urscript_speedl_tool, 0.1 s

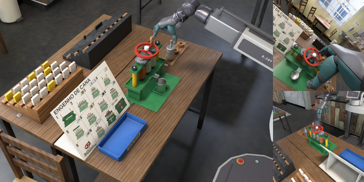R 138 946 1331, 0 100 0, -87 0 49, 93, tips 15 -10 122, 23 103 119, 6 105 123, -9 32 81, -19 33 73. Base. Camera 1324, 0 70 71, 100 0 0

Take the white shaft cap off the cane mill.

speedl(in_tool([-0.003, 0.054, 0.027, 0.00, 0.00, 0.00]), a=5)
rq_move(0)
set_thumb([0.002, 0.038, -0.001])
set_index([0.001, -0.030, 0.010])
set_middle([0.001, -0.040, 0.000])
set_ring([0.000, 0.000, 0.000])
set_little([0.000, 0.000, 0.000])
set_base([0.000, 0.000, 0.00])
